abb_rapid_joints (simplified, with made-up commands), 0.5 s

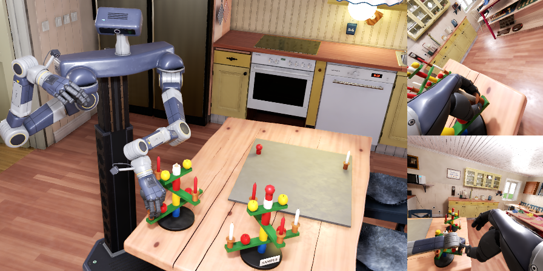R joints 89 76 -18 112 112 -91 33, 338 -304 473, 35 58 -74, 91 0 42, 46, tips 15 16 125, 23 77 126, 6 78 126, -10 40 66, -21 39 59. L joints -28 64 -46 47 5 -80 59, 581 -174 98, 5 4 -100, -100 1 -5, 11, tips 15 -34 124, 23 -61 125, 6 -60 124, -10 -43 56, -22 -42 51. Torso joints 692. Base. Camera 1670 -757 1063, -71 53 -46, 57 82 4
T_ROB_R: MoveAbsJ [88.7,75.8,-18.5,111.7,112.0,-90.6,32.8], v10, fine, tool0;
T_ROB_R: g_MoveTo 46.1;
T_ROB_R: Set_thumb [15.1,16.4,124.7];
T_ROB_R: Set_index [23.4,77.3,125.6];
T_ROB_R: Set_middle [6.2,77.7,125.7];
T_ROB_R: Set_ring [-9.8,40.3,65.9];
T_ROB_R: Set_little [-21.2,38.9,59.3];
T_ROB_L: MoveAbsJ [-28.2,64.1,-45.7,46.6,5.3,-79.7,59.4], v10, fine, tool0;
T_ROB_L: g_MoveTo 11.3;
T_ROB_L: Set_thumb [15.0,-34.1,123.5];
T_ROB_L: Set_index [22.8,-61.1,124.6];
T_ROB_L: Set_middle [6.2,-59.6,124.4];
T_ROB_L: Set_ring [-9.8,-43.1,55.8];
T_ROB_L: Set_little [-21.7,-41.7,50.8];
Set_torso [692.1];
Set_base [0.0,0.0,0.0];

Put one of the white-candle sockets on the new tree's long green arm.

T_ROB_R: MoveAbsJ [88.7,75.7,-18.5,111.7,112.0,-90.6,32.8], v10, fine, tool0;
T_ROB_R: g_MoveTo 46.2;
T_ROB_R: Set_thumb [15.2,16.2,124.7];
T_ROB_R: Set_middle [6.2,77.3,125.7];
T_ROB_R: Set_ring [-9.9,40.8,65.4];
T_ROB_R: Set_little [-21.0,39.6,58.5];
T_ROB_L: MoveAbsJ [-28.4,64.2,-45.7,46.4,5.3,-79.6,59.5], v10, fine, tool0;
T_ROB_L: g_MoveTo 16.5;
T_ROB_L: Set_thumb [15.0,-31.9,123.5];
T_ROB_L: Set_index [22.9,-64.7,124.6];
T_ROB_L: Set_middle [6.1,-63.1,124.3];
T_ROB_L: Set_ring [-9.9,-43.3,55.6];
T_ROB_L: Set_little [-21.0,-40.9,51.6];
Set_base [0.1,0.0,0.0];
